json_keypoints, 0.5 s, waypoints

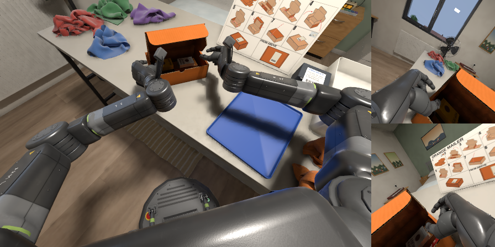R 641 -232 887, 75 54 -39, 60 -80 7, 15, tips 15 27 125, 15 70 125, 7 44 67, -10 41 60, -22 40 54. L 613 2 890, 85 -36 -39, -42 -91 -7, 15, tips 15 -26 124, 16 -70 125, 6 -44 68, -10 -41 60, -22 -40 54. Base. Camera 145 -19 1245, 45 -14 -88, -22 -97 4
{"right": {"points": [551.6, -296.1, 934.1, 630.9, -217.9, 885.9, 652.1, -245.9, 888.3], "thumb": [15.3, 26.8, 124.7], "index": [15.1, 70.5, 125.2], "middle": [6.7, 43.6, 67.3], "ring": [-9.7, 41.3, 59.6], "little": [-21.8, 40.1, 54.4]}, "left": {"points": [511.5, 45.3, 936.7, 605.6, -14.4, 888.7, 620.4, 17.5, 891.0], "thumb": [15.2, -26.5, 124.3], "index": [15.6, -69.8, 125.0], "middle": [6.5, -43.6, 67.6], "ring": [-10.2, -41.3, 59.7], "little": [-21.9, -40.4, 54.4]}, "base": [0.0, 0.0, 0.000]}

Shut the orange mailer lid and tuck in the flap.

{"right": {"points": [562.5, -352.7, 1005.2, 616.1, -265.8, 939.6, 642.8, -289.8, 939.5], "thumb": [15.4, 25.2, 124.7], "index": [15.1, 68.5, 125.1], "middle": [6.5, 43.3, 74.5], "ring": [-9.7, 40.8, 63.9], "little": [-20.9, 39.4, 58.5]}, "left": {"points": [510.7, 101.5, 1007.1, 581.3, 28.0, 941.2, 602.6, 57.9, 940.9], "thumb": [15.3, -24.7, 124.3], "index": [14.9, -69.1, 125.1], "middle": [6.5, -43.4, 74.4], "ring": [-10.2, -40.7, 64.0], "little": [-22.0, -40.4, 57.4]}, "base": [-0.1, 0.0, 0.000]}
